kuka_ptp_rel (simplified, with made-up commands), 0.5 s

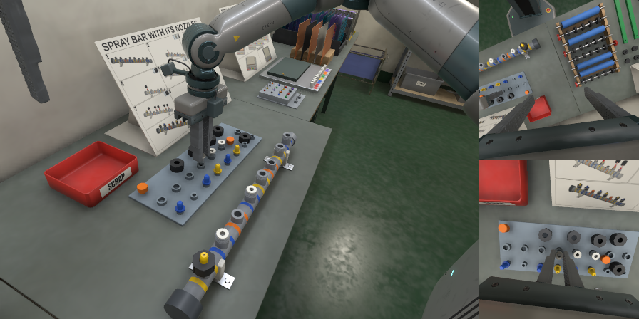R joints 113 25 -126 96 -70 63 53, 630 -148 52, 0 0 -100, 12 -99 0, 20. L joints 125 37 -103 92 -62 98 -126, 594 221 319, 0 0 -100, 0 100 0, 128. Torso joints 562. Base. Camera 243 244 470, 45 -65 -61, -77 -63 10

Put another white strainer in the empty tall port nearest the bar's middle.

R: PTP_REL {A1 9.54, A2 4.52, A3 1.31, A4 12.09, A5 3.21, A6 2.98, A7 5.49}
R: GRIP(0.0)
L: PTP_REL {A1 -0.05, A2 0.01, A3 -0.02, A4 0.05, A5 -0.03, A6 -0.06, A7 0.02}
